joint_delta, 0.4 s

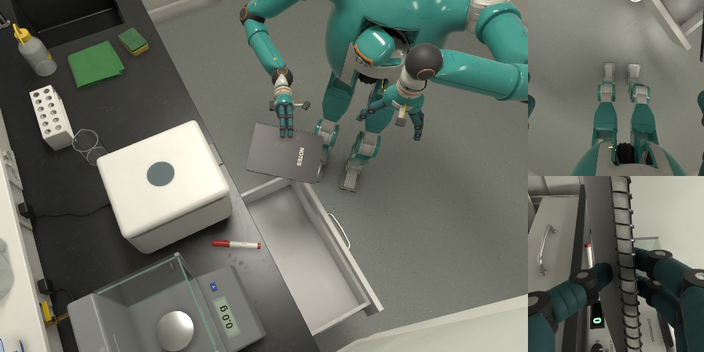R joints 0 46 -25 127 -54 -22 86, 452 -199 365, 94 34 8, -9 0 100, 7, tips 0 -10 144, 12 14 147, -12 14 147. L joints 104 44 -61 92 -76 106 -16, 435 64 536, 0 0 -100, 0 -100 0, 126, tips 0 75 145, 12 -74 147, -12 -74 147. Torso joints 484. Camera 1061 -69 1398, -41 -13 -90, -32 95 1

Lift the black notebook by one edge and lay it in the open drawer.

R736541363399660513476493t500518492i500479490m500479490 L499500500500500500500500
